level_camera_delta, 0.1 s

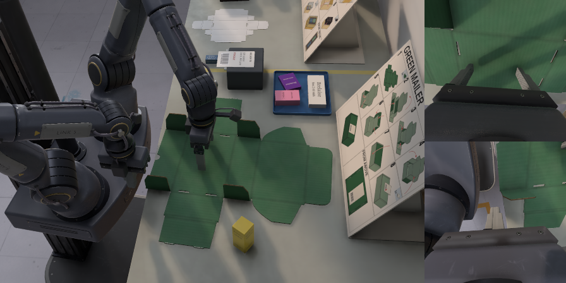R -266 973 745, 0 100 0, 98 0 -21, 0. L -83 1017 875, 0 100 0, -19 0 -98, 98. Base. Camera 1039, -5 74 67, 100 6 0

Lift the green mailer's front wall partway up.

R508500515500499500501 L503508509500500500500 B500500500
